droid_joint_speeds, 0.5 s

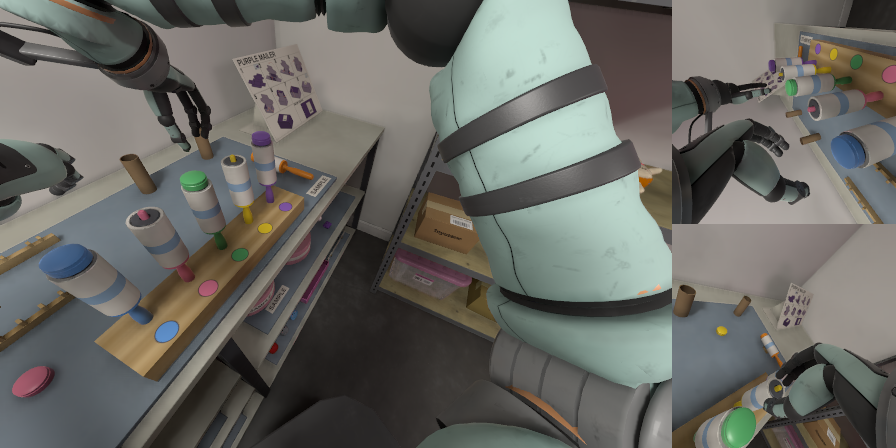R joints 139 34 -103 78 -119 107 -113, 572 -25 1116, 3 -2 -100, 82 -57 3, 27, tips 12 19 105, 18 59 105, 4 59 105. L joints 125 67 -75 135 103 -112 74, 457 133 1127, 50 54 -67, -74 67 -1, 47, tips 13 -9 105, 18 -70 105, 3 -69 105. Torso joints 186. Base. Head -29 37. Camera 173 -41 1304, 56 -39 -73, -48 -87 10

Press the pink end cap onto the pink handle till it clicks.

[0.00, 0.00, 0.00, 0.00, 0.00, 0.00, 0.00, 0.66, 0.000, 0.000, 0.000, 0.000, 0.000, 0.000, 0.000, 0.000, 0.000, -0.41, 0.65, 0.36, -0.34, 0.31, 0.70, -0.91, 0.40, 0.000, 0.000, 0.000, 0.000, 0.000, 0.000, 0.000, 0.000, 0.000, 0.000, 0.000, 0.000, 0.000, 0.00, 0.00]
